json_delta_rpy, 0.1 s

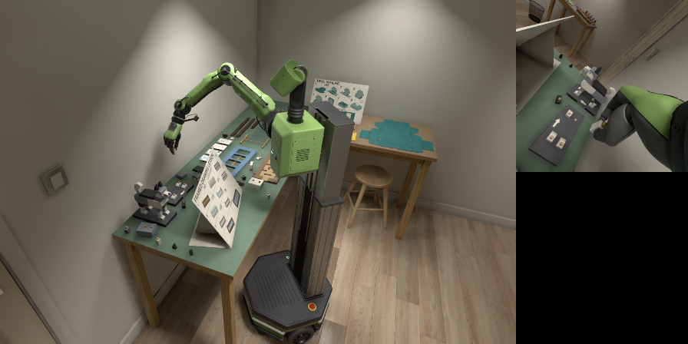R 532 -391 245, 13 -6 -99, 60 80 3, 4, tips 16 33 124, 16 59 125, 7 45 63, -10 43 56. Base. Camera 549 1057 1072, -26 -78 -57, -95 30 2

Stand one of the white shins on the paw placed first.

{"arm": {"position": {"x": -0.2, "y": 0.0, "z": -11.1}, "grip": 0.00}}
